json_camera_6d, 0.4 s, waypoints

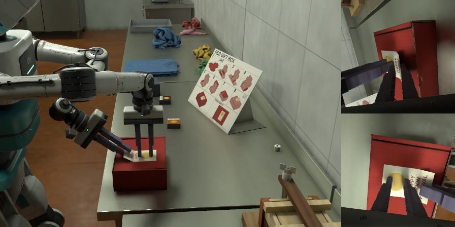R -87 135 1350, 1 92 40, -100 3 -2, 27. L -153 129 1345, 79 55 27, -61 73 30, 13. Base. Camera 750, -1 -92 -40
{"right": {"position": [-0.087, 0.135, 1.350], "rotation": [0.033, 0.397, -0.917, -0.999, 0.026, -0.024], "gripper": 0.027}, "left": {"position": [-0.153, 0.129, 1.345], "rotation": [0.035, 0.399, -0.916, -0.612, 0.734, 0.296], "gripper": 0.013}, "base": [0.000, 0.000, 0.000]}

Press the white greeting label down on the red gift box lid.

{"right": {"position": [-0.087, 0.142, 1.353], "rotation": [0.034, 0.398, -0.917, -0.999, 0.017, -0.030], "gripper": 0.028}, "left": {"position": [-0.175, 0.112, 1.337], "rotation": [0.035, 0.399, -0.916, -0.613, 0.732, 0.296], "gripper": 0.019}, "base": [0.000, 0.000, 0.000]}
